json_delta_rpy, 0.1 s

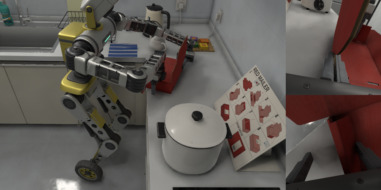R 384 23 31, 0 0 -100, 17 99 0, 90. L 494 254 55, -9 -96 -26, -100 9 2, 2. Base. Camera 573 -1060 896, -18 74 -64, 97 26 2

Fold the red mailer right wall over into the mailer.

{"right": {"position": {"x": 0.7, "y": -1.1, "z": -0.7}, "rotation": {"roll": 0.1, "pitch": 0.1, "yaw": 1.0}, "grip": 0.81}, "left": {"grip": 0.00}}
